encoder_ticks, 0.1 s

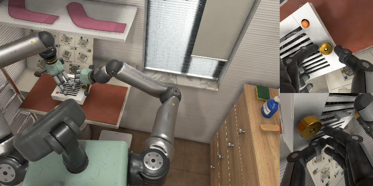R joints 84 19 -63 106 -68 -24 67, 575 132 127, 47 64 -61, -31 76 57, 0, tips 0 -8 144, 23 3 146, 0 6 147, -23 1 146. L joints 140 29 -130 94 -76 40 10, 547 234 124, 0 1 -100, 70 71 1, 29, tips 0 24 145, 23 -100 131, 0 -23 147, -23 -102 129. Torso joints 565. Base. Camera -184 -181 944, 63 -1 -77, 2 -100 2
3007,2269,1330,3259,1277,1778,2815,0,0,-8,144,23,3,146,0,6,147,-23,1,146,3639,2382,566,3121,1179,2508,2158,29,0,24,145,23,-100,131,0,-23,147,-23,-102,129,565,0,0,2048

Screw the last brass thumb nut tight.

3005,2266,1325,3258,1277,1775,2812,0,0,-6,143,23,2,146,0,2,146,-23,2,146,3640,2385,566,3122,1181,2507,2152,19,0,18,145,23,-103,129,0,-17,147,-23,-102,129,565,0,0,2048
